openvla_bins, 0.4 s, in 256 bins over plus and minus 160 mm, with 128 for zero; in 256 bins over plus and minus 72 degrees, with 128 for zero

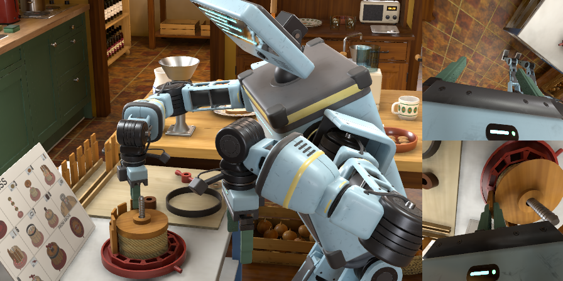R -209 173 1798, 0 93 36, 34 34 -87, 7. L 54 193 1244, 1 93 37, -17 -36 92, 110. Base. Camera 944, 0 -93 -37

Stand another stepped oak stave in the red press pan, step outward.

128 130 129 128 128 128 0 128 128 128 128 128 128 255 128 128 128
